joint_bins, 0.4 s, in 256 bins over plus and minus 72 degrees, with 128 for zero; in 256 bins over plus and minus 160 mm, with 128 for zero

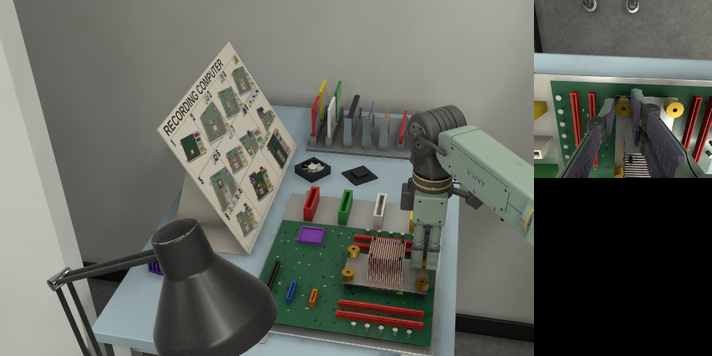R joints -90 91 85 142 85 92 126, 510 97 62, 0 0 -100, -4 100 0, 20. Torso joints 621. Base. Camera 509 1024 809, 24 -81 -54, -97 -25 -5

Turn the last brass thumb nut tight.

128 132 130 128 127 124 52 73 128 128 128 128
